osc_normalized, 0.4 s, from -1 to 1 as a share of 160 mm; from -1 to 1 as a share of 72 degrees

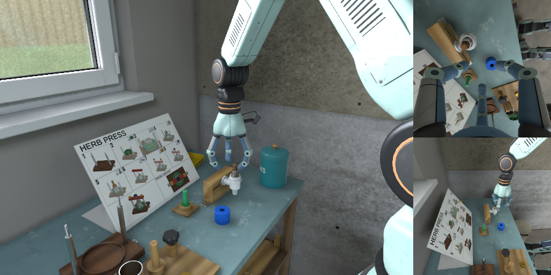R 424 -111 155, 0 1 -100, -71 70 1, 55, tips 0 -36 147, 31 18 147, -30 17 146. Base. Camera -55 407 495, 69 -63 -35, -68 -74 -2

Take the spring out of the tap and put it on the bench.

[0.115, -0.280, -0.121, -0.003, 0.001, -0.041, 0.23, 0.000, 0.000, 0.000, 0.000, 0.000, 0.000, 0.000, 0.000, 0.000, 0.000, 0.000, 0.000]
